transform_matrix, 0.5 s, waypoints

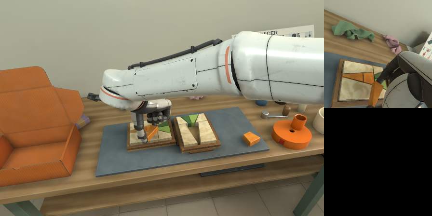R 454 410 92, 0 1 -100, 95 -32 0, 39, tips 21 24 176, 21 106 178, 9 62 94, -14 59 83, -31 58 76. Base. Camera -57 293 571, 80 10 -59, 6 -99 -8
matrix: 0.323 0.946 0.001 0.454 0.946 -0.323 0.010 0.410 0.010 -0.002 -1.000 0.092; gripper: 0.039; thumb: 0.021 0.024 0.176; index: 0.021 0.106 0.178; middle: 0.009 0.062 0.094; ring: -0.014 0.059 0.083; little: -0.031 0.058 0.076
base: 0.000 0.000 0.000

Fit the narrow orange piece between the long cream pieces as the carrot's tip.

matrix: -0.077 0.997 0.007 0.465 0.997 0.077 0.004 0.275 0.004 0.008 -1.000 0.088; gripper: 0.024; thumb: 0.021 0.029 0.176; index: 0.022 0.100 0.177; middle: 0.009 0.062 0.095; ring: -0.015 0.059 0.084; little: -0.030 0.058 0.077
